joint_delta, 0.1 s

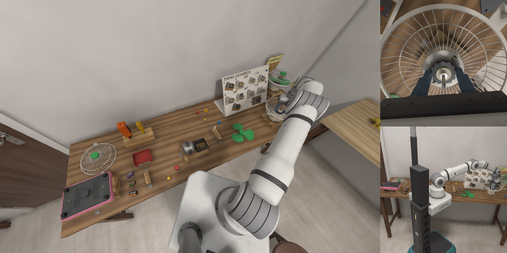R joints 20 69 44 0 67 166, 755 -261 122, 0 -1 -100, -11 -99 1, 49. Torso joints 575. Base. Head 17 56. Camera -8 171 795, 54 17 -82, 30 -96 0

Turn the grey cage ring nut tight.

R499501499500500501513 B500500500
